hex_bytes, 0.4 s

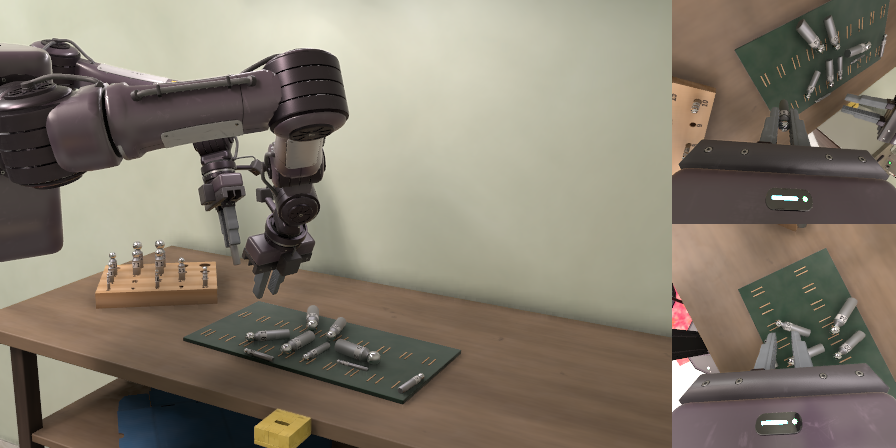R -115 465 1317, -27 87 41, 80 -4 60, 20. L -196 428 1491, 22 90 -39, 45 -44 -78, 14. Base. Camera 586, 0 25 97, 100 -2 0

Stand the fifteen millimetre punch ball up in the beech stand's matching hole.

68874D9228B3531633D4C80E34C682B9F82B79DFFF800800800
